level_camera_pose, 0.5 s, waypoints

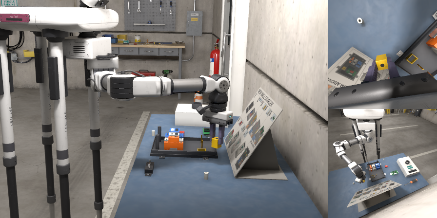R 212 476 1410, 1 100 1, -73 1 69, 27. Base. Camera 584, 0 24 97, 100 -1 0
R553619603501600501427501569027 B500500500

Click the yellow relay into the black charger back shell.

R543623630500600502401500514016
